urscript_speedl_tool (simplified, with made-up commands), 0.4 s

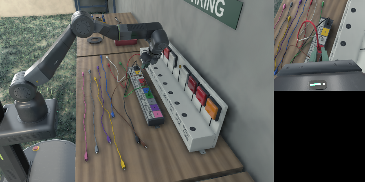R 49 594 1086, -30 86 40, 80 0 60, 13. Base. Camera 1520, 0 58 82, 100 0 0

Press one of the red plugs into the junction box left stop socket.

speedl(in_tool([-0.070, -0.016, 0.135, 0.03, 0.19, -0.04]), a=5)
rq_move(254)
set_base([0.000, 0.000, 0.000])
